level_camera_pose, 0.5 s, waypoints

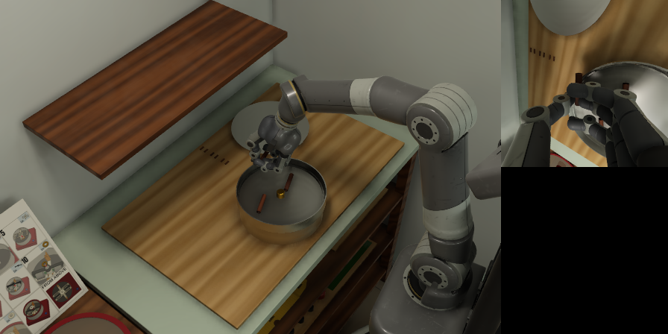R -6 1180 1140, -30 94 15, 85 34 -41, 4, tips 0 -28 180, 30 -17 152, 0 -1 169, -30 -17 151. Base. Camera 1321, -3 73 69, 100 4 0
R499795535470594515585534459004t500500500i500500500m500500500r500500500 B500500500

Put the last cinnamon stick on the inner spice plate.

R513799509470595510590532470000t500509498m500491494
